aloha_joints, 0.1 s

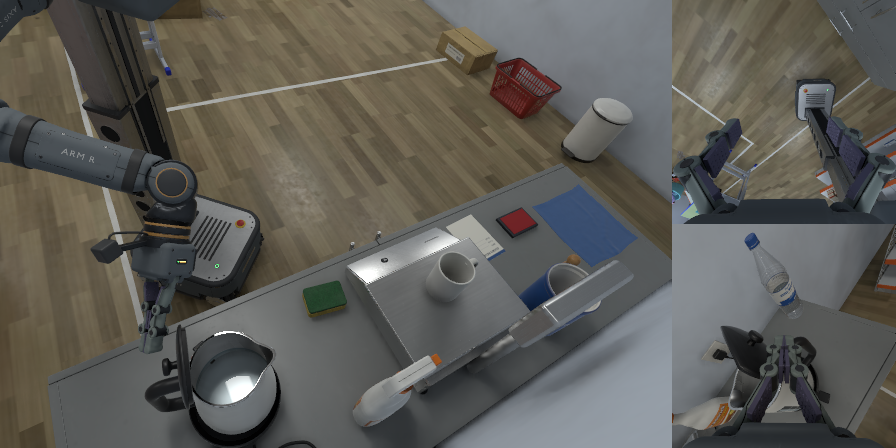R joints -20 79 103 18 -81 -43, 425 -651 1108, 17 -81 -56, -89 11 -44, 0. L joints -1 135 119 130 -69 22, 402 336 1285, 0 0 -100, 0 -100 0, 106. Torso joints 881. Camera 665 -773 1685, -6 59 -81, 95 27 13
[-0.022, 2.348, 2.073, 2.273, -1.206, 0.376, 1.00, -0.350, 1.379, 1.799, 0.313, -1.422, -0.747, 0.00, 0.881]

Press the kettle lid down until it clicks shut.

[-0.024, 2.349, 2.071, 2.274, -1.205, 0.374, 1.00, -0.183, 1.150, 1.779, 0.157, -1.443, -0.941, 0.00, 0.881]
